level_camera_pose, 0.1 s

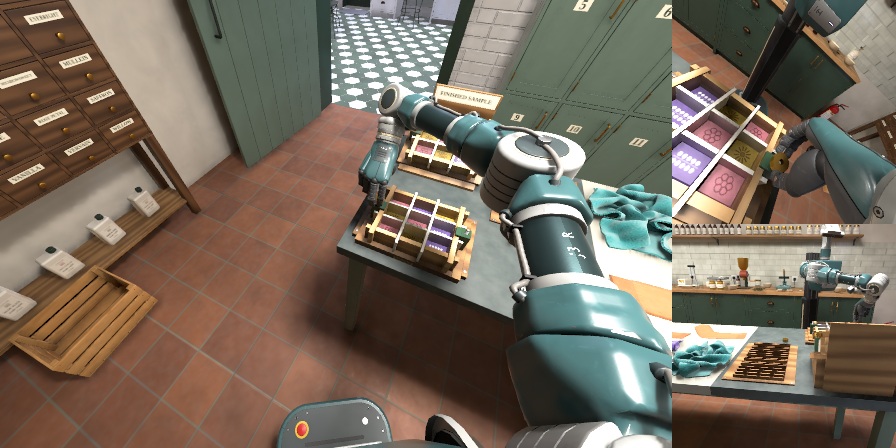R 113 461 462, 1 100 -2, -43 -1 -90, 24, tips 15 26 125, 24 65 126, 6 65 126, -10 40 66, -22 39 59. Base. Camera 556, 0 78 63, 100 0 0
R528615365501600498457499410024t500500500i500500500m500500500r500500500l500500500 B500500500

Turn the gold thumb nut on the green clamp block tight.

R528615366501600498457499410008t501514496i499494498m500495497r500500497l501501498
